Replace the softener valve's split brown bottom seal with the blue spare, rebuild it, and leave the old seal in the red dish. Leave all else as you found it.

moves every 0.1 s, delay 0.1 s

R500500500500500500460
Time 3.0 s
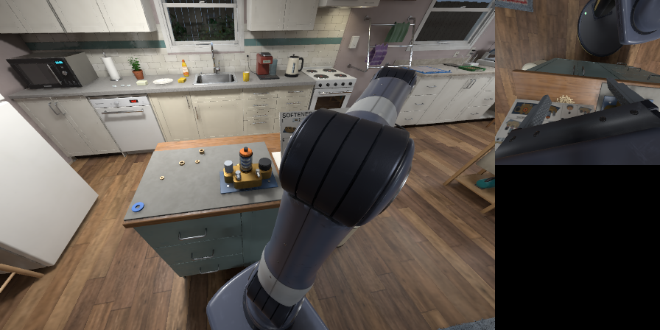C542 R580588345500600500415500447110e524529282

R491499504500501500460
R477497510500502500460
R461495518500504500460
R448493524500507500460
R442492527500509500460
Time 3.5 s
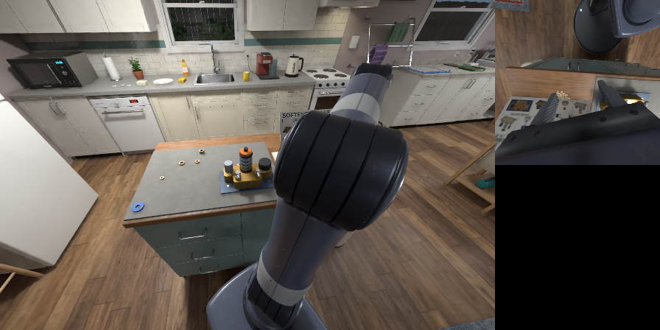C542 R567587351500600499413500451074e522528281

R440492528501510501465
R440493528501511501500
R440494528500512501500
R439495529500511501500
R439497529500511501500
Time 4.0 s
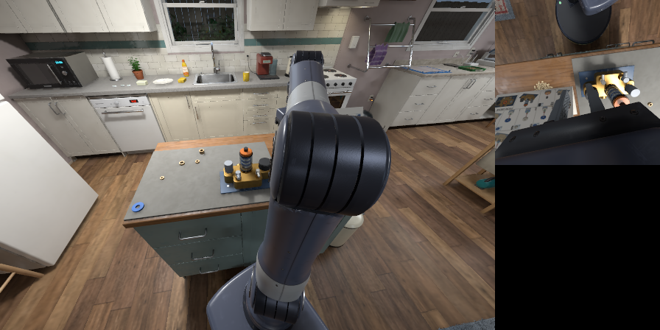C542 R535583367501600500405501470034e520529283

R439500528500510501500
R441502528501508501500
R447503525501505501500
R458503520
R473503513500501501500
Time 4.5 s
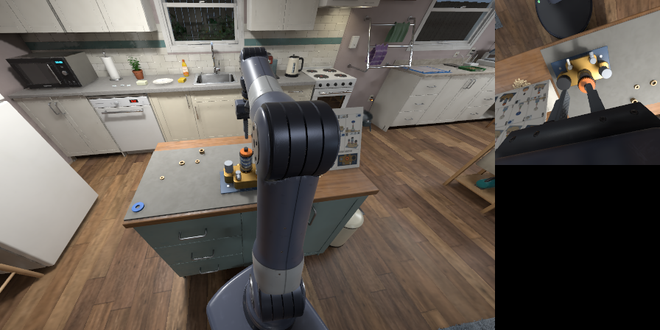C542 R504584381501600500401501483034e516531296

R485502508
R492500504
hold
hold
hold
hold
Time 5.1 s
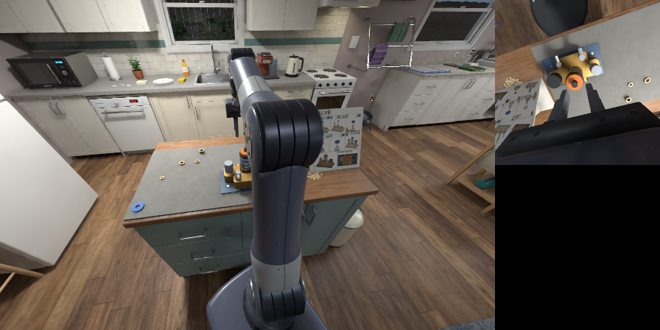C542 R498584384500600500401500484034e513532301

R501500499
hold
hold
R501499500
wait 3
R505512507
R508526513
R507537512
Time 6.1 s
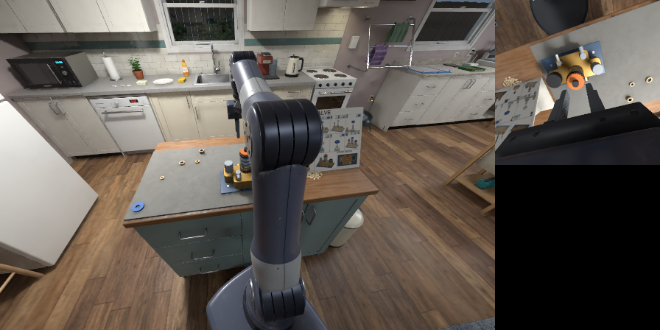C542 R499588386500600500401500484034e513533302

R503539506
R501532502
R501522500
R501512499
R501505500
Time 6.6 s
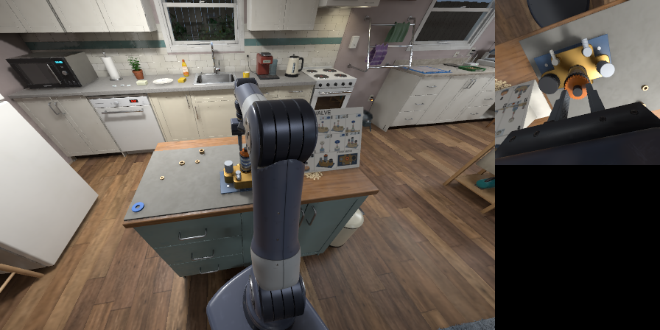C542 R501605389500600500401500484034e513534306

R500502500
hold
hold
R501499499500501500466
hold
hold
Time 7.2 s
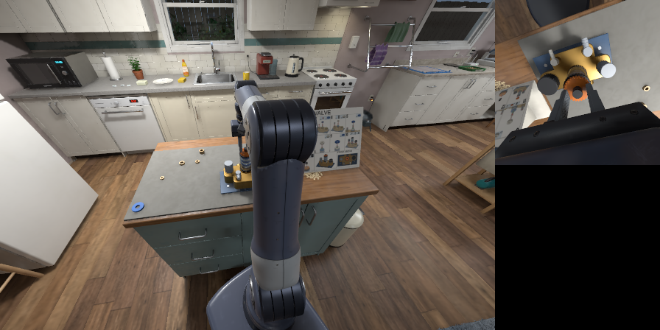C542 R501606389500600500401500485033e513534306

hold
hold
hold
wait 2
R500497500
R500493500
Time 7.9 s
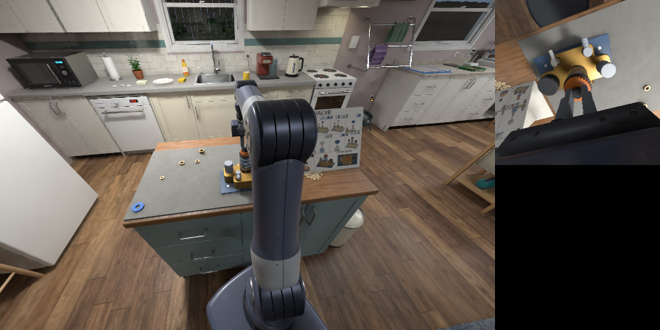C542 R501605389500600500401500485017e513534306

R499485499
R497480497
R487487495
R475497493
R461507489
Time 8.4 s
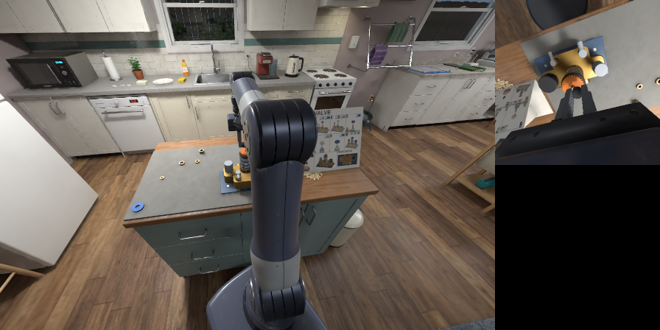C542 R496599387500600500401500485017e513534305

R451515486
R446519484
R444519484
R444519484
R445520484
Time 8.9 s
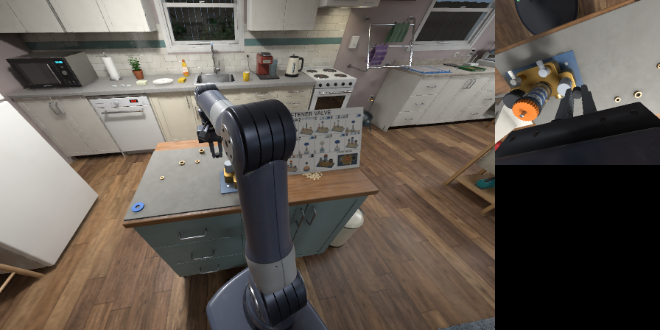C542 R469608380501600500401501485017e505534304

R444522484500499501500
R447523485
R453533487
R462543489
R475550493
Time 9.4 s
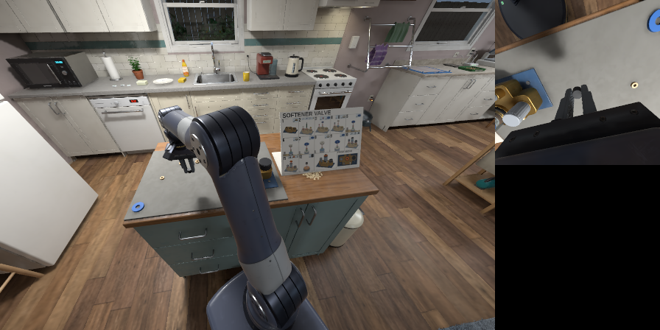C542 R441623372501600500401501484017e492539308

R487551497
R496541499
R500530500
R501517500
R502508500
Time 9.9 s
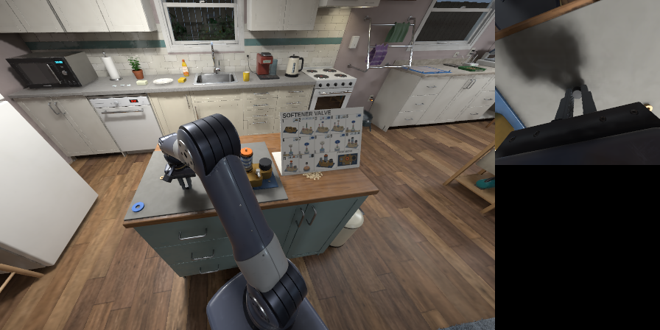C542 R435645371500600500401500484017e484545314

hold
hold
R501499500
hold
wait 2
R501499499500500500517
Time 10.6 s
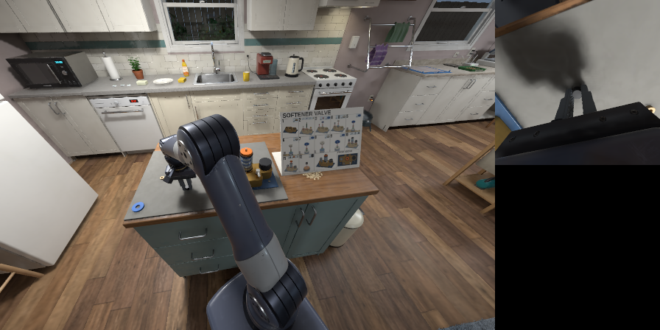C542 R435646371500600500401500484017e483546315

hold
hold
hold
R501499500
R501489500
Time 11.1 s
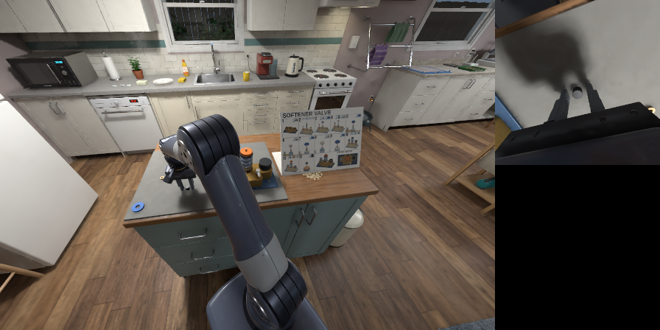C542 R435646371500600500401500484034e483546315

R502475499500500500534
R502457499
R502442500
R507437501
R514436502
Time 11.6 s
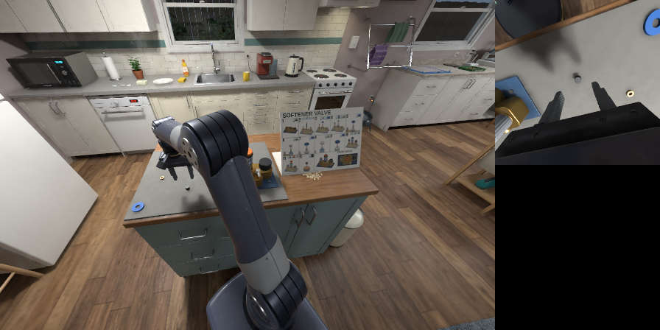C542 R436625371500600500401500484061e487542310

R528444506
R542454510
R554469514
R560484516
R563494517
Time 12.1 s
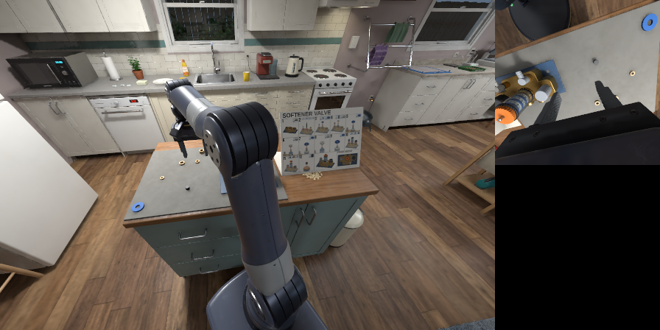C542 R456601376500600500401500484068e499536305

R564499517
R565501518
R563501518
R553501515
R541501511
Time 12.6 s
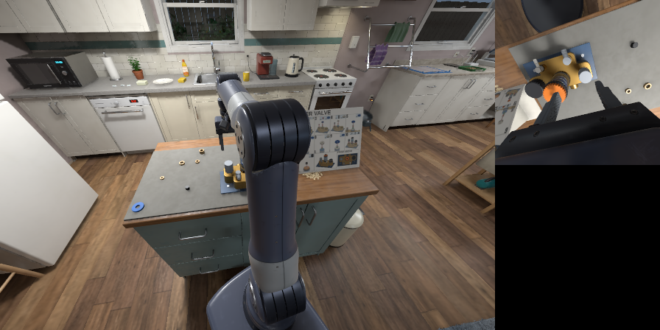C542 R490600386499600499401499484068e510534304

R527501507
R516501504
R508500502
hold
hold
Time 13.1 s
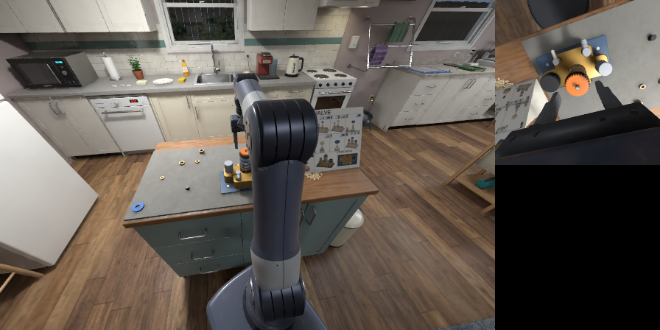C542 R501601389500600500401500484068e513534305

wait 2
R500509499
R500517500
R500517500
R501511500501500500500
R501506499
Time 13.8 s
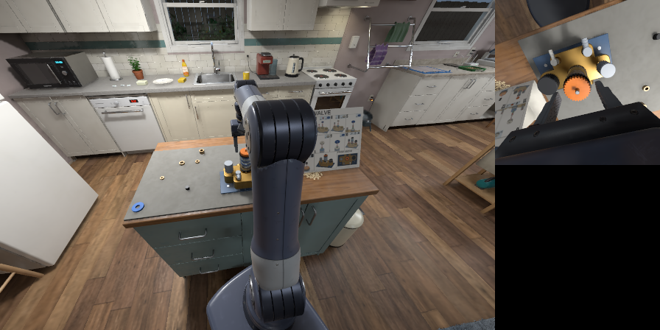C542 R501606389500600499401500484068e513534306

R500503499
hold
hold
R501499499500500500460
R501499499500500500460
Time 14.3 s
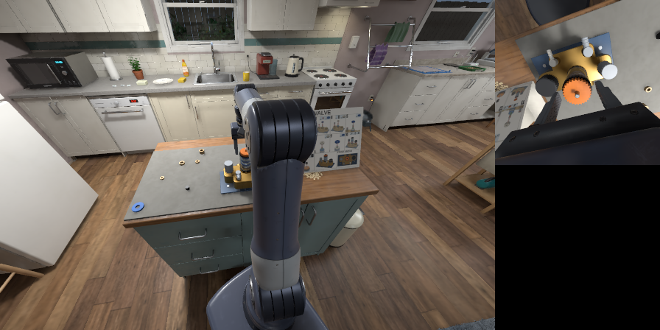C542 R500608389500600500401500484068e513534306

R501500500500500500460
R500500500500500500460
R500500500500500500490
R500500499500500500490
R500500499500500500490
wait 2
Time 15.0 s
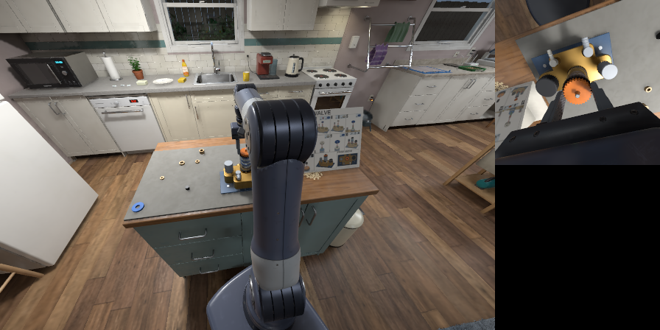C542 R500608388500600500401500484051e513534306

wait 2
R501489500
R500479499
R496476497
R489481495
R476496492
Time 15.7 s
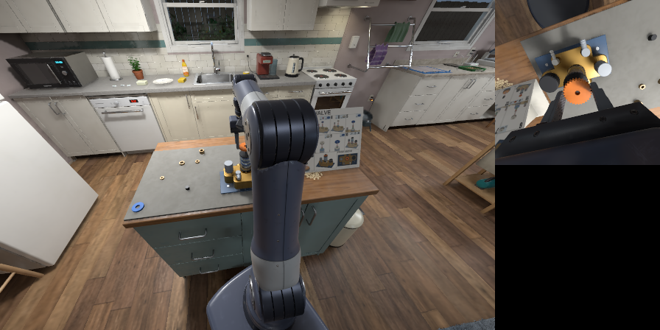C542 R499600388500600500401500484051e513534305

R464512488
R454522485
R448525483
R446528482
R449530483
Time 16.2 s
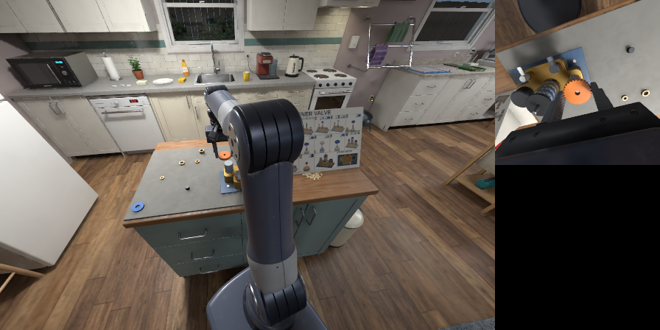C542 R476609381501600500401501484051e508534303

R454538485
R462545488
R475552492
R486554495500501501500
R495544498
